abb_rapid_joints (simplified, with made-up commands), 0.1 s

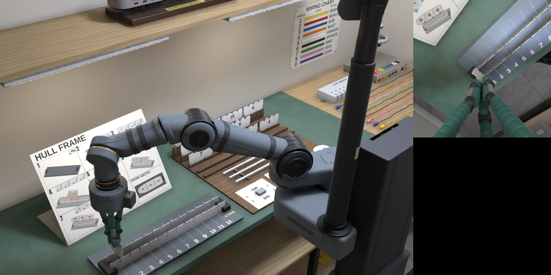R joints -63 1 59 49 -25 86 -143, 369 577 112, 0 0 -100, 0 -100 0, 6. Torso joints 808. Base. Camera -616 1095 1125, 64 -56 -53, -65 -76 1
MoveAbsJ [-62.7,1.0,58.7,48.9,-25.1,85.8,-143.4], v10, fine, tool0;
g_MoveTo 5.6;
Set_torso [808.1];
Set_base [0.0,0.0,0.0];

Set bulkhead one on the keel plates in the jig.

MoveAbsJ [-62.5,1.0,59.2,48.9,-24.9,85.2,-143.4], v20, fine, tool0;
g_MoveTo 0.0;
Set_base [0.0,-0.1,0.0];
